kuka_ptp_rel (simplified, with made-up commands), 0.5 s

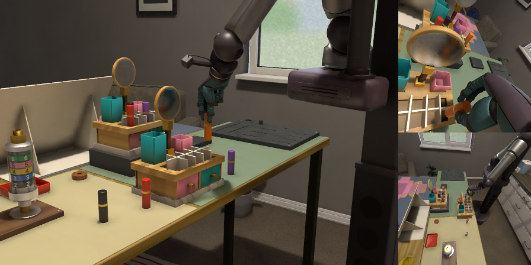R joints -99 43 -33 115 -28 35 119, 293 324 197, 1 -2 -100, 92 -38 2, 15, tips 15 30 125, 24 59 125, 6 61 126, -10 43 56, -22 41 51. Torso joints 843. Base. Camera -610 1138 452, 73 -64 -24, -65 -76 1

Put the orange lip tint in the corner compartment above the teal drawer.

PTP_REL {A1 0.22, A2 1.69, A3 0.25, A4 0.07, A5 0.14, A6 -1.46, A7 1.14}
GRIP(0.5)
SET_middle({middle_x -0.3, middle_y 1.5, middle_z 0.8})
